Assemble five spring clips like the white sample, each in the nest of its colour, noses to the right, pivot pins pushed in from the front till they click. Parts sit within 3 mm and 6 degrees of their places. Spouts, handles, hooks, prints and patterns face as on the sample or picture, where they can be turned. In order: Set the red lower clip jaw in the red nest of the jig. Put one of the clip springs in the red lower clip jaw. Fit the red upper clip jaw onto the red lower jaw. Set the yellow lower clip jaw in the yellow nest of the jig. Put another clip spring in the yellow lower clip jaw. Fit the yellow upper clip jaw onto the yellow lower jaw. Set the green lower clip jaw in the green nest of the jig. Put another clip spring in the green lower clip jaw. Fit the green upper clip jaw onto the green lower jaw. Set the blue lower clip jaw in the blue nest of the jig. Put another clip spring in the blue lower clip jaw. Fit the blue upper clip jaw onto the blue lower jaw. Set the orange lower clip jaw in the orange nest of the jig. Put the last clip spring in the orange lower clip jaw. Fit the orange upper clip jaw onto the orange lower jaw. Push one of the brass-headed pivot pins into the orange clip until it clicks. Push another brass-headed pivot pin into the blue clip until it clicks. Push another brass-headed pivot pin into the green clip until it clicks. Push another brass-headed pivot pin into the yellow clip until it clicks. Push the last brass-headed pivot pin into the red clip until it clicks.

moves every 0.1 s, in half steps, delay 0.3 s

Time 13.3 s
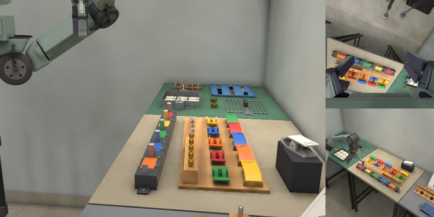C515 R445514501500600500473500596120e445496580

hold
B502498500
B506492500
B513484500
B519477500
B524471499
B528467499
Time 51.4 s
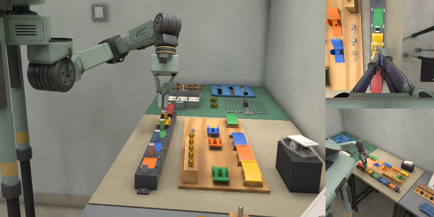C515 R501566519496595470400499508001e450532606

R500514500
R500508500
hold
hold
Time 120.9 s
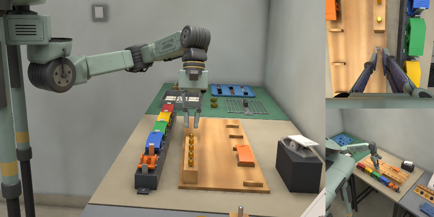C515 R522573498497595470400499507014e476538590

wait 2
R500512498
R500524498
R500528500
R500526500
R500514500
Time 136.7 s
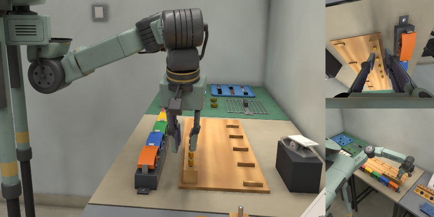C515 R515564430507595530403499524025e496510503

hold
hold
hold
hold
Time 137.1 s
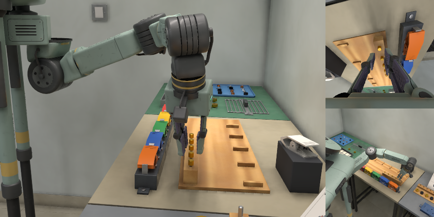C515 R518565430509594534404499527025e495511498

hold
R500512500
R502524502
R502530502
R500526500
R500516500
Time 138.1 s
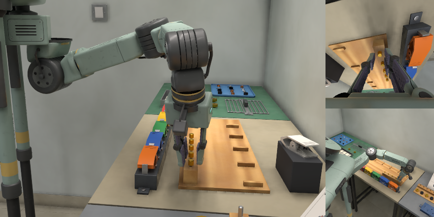C515 R518572430509594534404499527025e496514498

hold
hold
hold
hold
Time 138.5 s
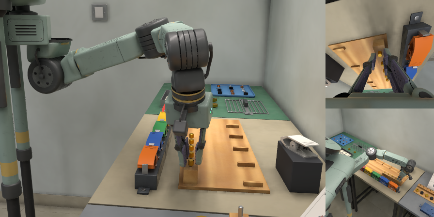C515 R518572430509594534404499527015e496514498

hold
hold
R500482500
R500462500
R500438500
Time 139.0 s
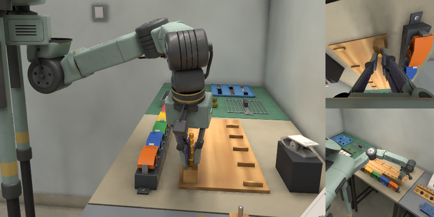C515 R518572430509594534404499527011e496514498

R498424500
R498432500
R500454500
R502476500
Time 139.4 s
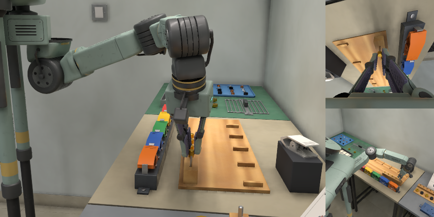C515 R518562430509594534404499527011e494509498

hold
hold
hold
hold
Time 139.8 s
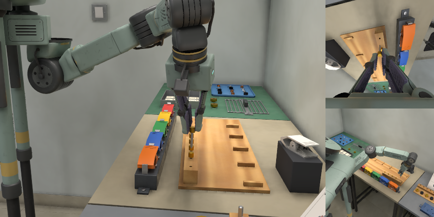C515 R518553430509594534404499527011e492506497

B499500500
B494501500
B483501500
B471502500
B459503500
B450503499
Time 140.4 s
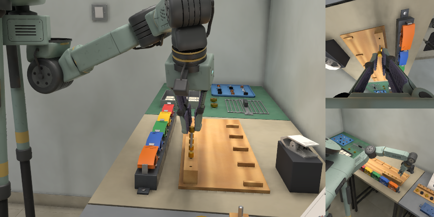C515 R517553430509594534404499527011e492506497

B443503499
B440504499
B437504500
B437504500
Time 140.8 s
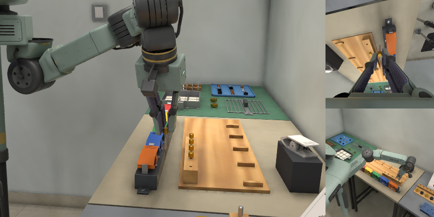C515 R501553427509594534404499527011e475506493

B438504500
B442504499
B448503499
B458503500
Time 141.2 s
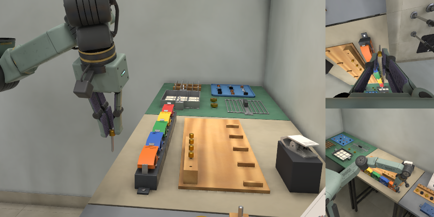C515 R474553421509594534404499527011e448506488

B469502500
R502502502 B480501500
B492500500
hold
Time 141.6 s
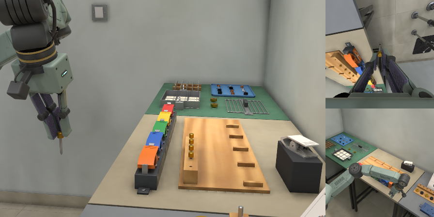C515 R451553416509594534404500527011e426506483

hold
hold
hold
hold
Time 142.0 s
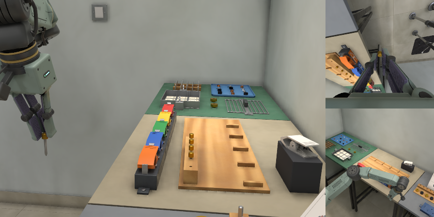C515 R446553415509594534404500527011e421506482

hold
R500496500
R500484500e500484500
R500470500e500468500
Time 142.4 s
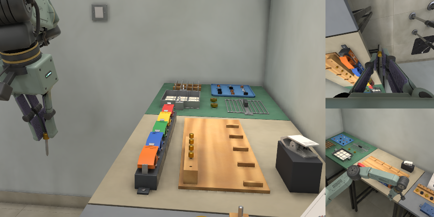C515 R446553415509594534404499527011e421506482

R500462500e500462500
R500470500e502470500
R500486500e502484500
hold
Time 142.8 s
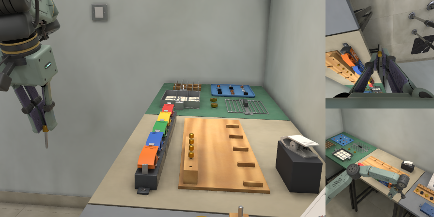C515 R446547415509594534404499527011e421501482

hold
R500498500
hold
hold
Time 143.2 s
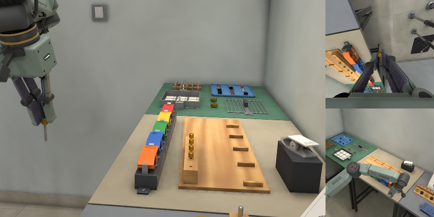C515 R446546415509594534404499527011e421499482

R502500502493496507500
R503500504486492516500
R505502505477486525500
R507504507468480533500
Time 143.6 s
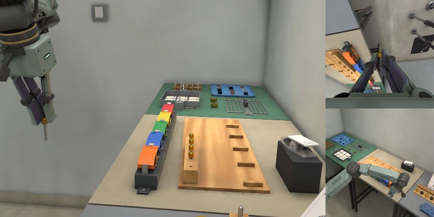C515 R446545415507594532404498526011e421499483

R510504511463474537500
R510506511460472536500
R510508511462472533500
R512508513462472533500
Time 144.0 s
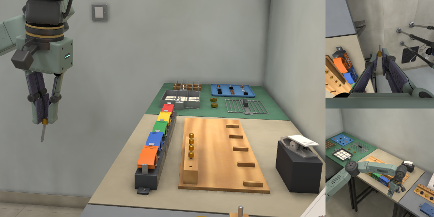C515 R447546416486598514403483517011e425502489

R512510515462468533500
R512512515464468531500
R512512515464466529500
R512512515463464527500
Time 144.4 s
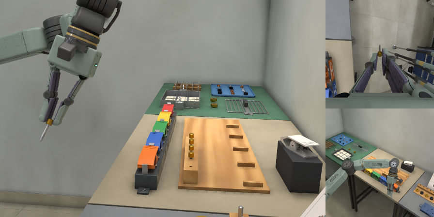C515 R449548419462590480408462504011e431513506

R512514515463462527500
R512514517465462525500
R512516517467460523500
R514518516466458521500
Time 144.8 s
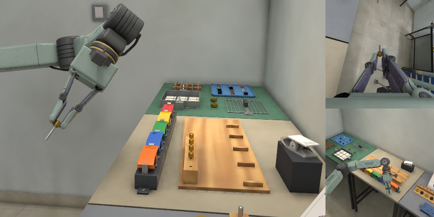C515 R452550422454570446419442493011e432528525

R514518516466458519500
R514518516466456517500
R512516515468456516500
R512514513470454514500
